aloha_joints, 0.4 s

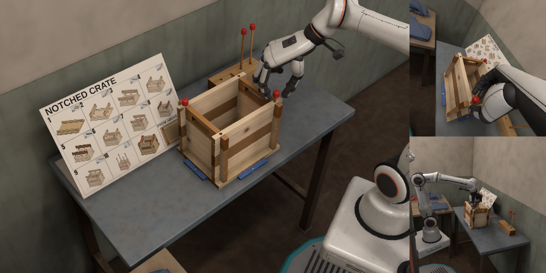R joints 30 -17 118 16 75 -94, 468 -82 1045, 2 1 -100, 86 51 2, 30, tips 22 41 177, 34 92 178, 9 92 178, -14 59 87, -31 57 78. Torso joints 401. Base. Camera 133 920 1925, 35 -60 -72, -87 -50 0
[0.522, -0.298, 2.057, 0.284, 1.305, -1.634, 0.22, 0.022, 0.041, 0.177, 0.034, 0.092, 0.178, 0.009, 0.092, 0.178, -0.014, 0.059, 0.087, -0.031, 0.057, 0.078, 0.401, 0.000, 0.000, 0.000]

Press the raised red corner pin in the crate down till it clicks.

[0.524, -0.304, 2.045, 0.278, 1.318, -1.631, 0.23, 0.022, 0.040, 0.177, 0.033, 0.092, 0.178, 0.009, 0.092, 0.178, -0.014, 0.058, 0.092, -0.030, 0.055, 0.082, 0.401, 0.000, 0.000, 0.000]
